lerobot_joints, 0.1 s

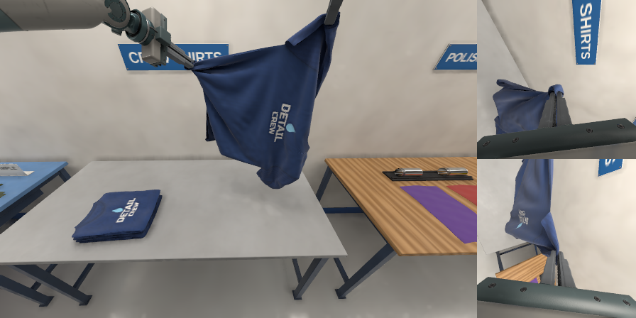R joints 134 25 -86 65 84 -105 -38, 705 -244 1640, 61 -17 -77, 74 -22 64, 6. L joints -43 144 59 81 111 -34 116, 823 182 1525, 78 -41 -47, 49 -6 87, 4. Torso joints 832. Base. Head 0 35. Camera 145 0 1574, 82 0 -58, 0 -100 0
{"right_j1.pos": 134.5, "right_j2.pos": 24.9, "right_j3.pos": -85.6, "right_j4.pos": 65.0, "right_j5.pos": 83.9, "right_j6.pos": -104.6, "right_j7.pos": -38.4, "right_grip.pos": 5, "left_j1.pos": -43.4, "left_j2.pos": 144.2, "left_j3.pos": 58.6, "left_j4.pos": 81.5, "left_j5.pos": 111.5, "left_j6.pos": -34.1, "left_j7.pos": 116.1, "left_grip.pos": 3, "t1.pos": 831.6, "forward.pos": 0.0, "left.pos": 0.0, "turn_left.pos": 0.0, "pan.pos": 0.0, "tilt.pos": 35.0}

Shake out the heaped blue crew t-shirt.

{"right_j1.pos": 134.2, "right_j2.pos": 24.6, "right_j3.pos": -85.8, "right_j4.pos": 64.3, "right_j5.pos": 83.7, "right_j6.pos": -104.3, "right_j7.pos": -38.9, "right_grip.pos": 4, "left_j1.pos": -44.0, "left_j2.pos": 144.5, "left_j3.pos": 58.8, "left_j4.pos": 80.7, "left_j5.pos": 111.8, "left_j6.pos": -34.1, "left_j7.pos": 115.7, "left_grip.pos": 0, "t1.pos": 831.7, "forward.pos": 10.0, "left.pos": 0.0, "turn_left.pos": 0.0, "pan.pos": 0.0, "tilt.pos": 35.1}
